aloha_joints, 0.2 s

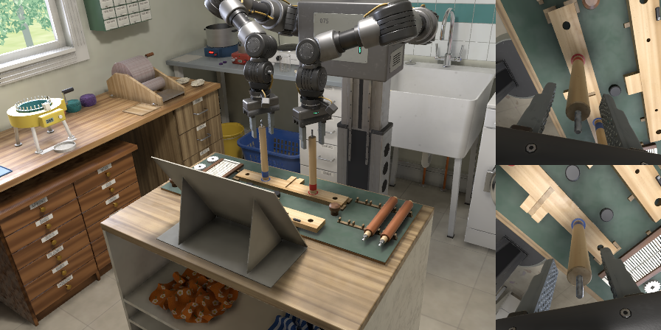R joints 113 7 -127 101 -53 17 -58, 511 -95 212, 0 0 -100, 86 -50 0, 52. L joints 105 12 -111 99 -70 11 57, 510 95 211, 0 0 -100, 86 -51 0, 53. Torso joints 881. Base. Camera 1664 754 826, -69 -56 -46, -59 80 -8
[1.825, 0.203, -1.945, 1.736, -1.217, 0.191, 0.989, 0.48, 1.980, 0.123, -2.214, 1.766, -0.926, 0.290, -1.008, 0.47, 0.881, 0.000, 0.000, 0.000]

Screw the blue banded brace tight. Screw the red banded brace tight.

[1.822, 0.200, -1.948, 1.732, -1.215, 0.191, 1.522, 0.48, 1.985, 0.120, -2.230, 1.765, -0.909, 0.296, -1.546, 0.47, 0.881, 0.000, 0.000, 0.000]
